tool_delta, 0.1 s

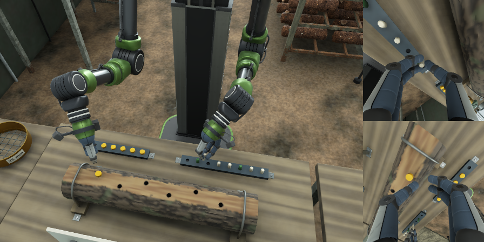R -299 760 477, -1 99 -14, -44 12 89, 19, tips 0 -19 146, 12 17 147, -12 17 147. L 66 851 530, -24 95 -21, -74 -31 -59, 0, tips 0 9 146, 12 -8 147, -12 -8 147. Base. Camera 945, -1 78 63, 100 2 0

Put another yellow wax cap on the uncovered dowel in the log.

R490539501513507502499t500501499i500500500m500499500 L491558472499500507499t500498499i500502499m500502500 B500500500
